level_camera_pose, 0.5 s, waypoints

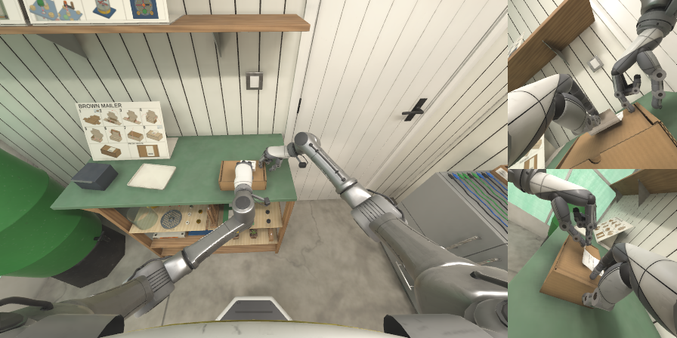R 58 618 563, -31 95 6, -93 -31 18, 18, tips 15 27 135, 16 75 135, 7 47 80, -11 44 71. L -32 578 521, -5 64 76, 4 76 -64, 0, tips 17 -43 133, 18 -54 135, 7 -49 68, -11 -47 60. Base. Head 0 48. Camera 696, 0 74 67, 100 0 0
R515655391469595506407469518018t500500500i500500500m500500500r500500500 L492645380495564576504576436000t500500500i500500500m500500500r500500500 B500500500 E500500

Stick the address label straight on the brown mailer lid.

R515655391470595506407469518017t500501500 L492638386495565576504576435000t495488495i502513495m500501501
